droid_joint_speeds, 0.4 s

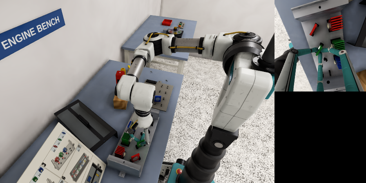R joints 82 4 -94 104 -101 88 -42, 316 145 47, 1 0 -100, 79 -61 1, 6, tips 0 -14 199, 6 4 198, -7 4 198. Torso joints 391. Base. Camera 148 557 741, 32 -68 -66, -90 -43 2

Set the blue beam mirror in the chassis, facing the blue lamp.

[0.04, 0.01, 0.04, 0.03, 0.05, 0.04, 0.01, 0.92, 0.000, -0.004, 0.000, 0.012, 0.006, 0.003, -0.012, 0.008, 0.003, 0.000, 0.000, 0.000, 0.000]
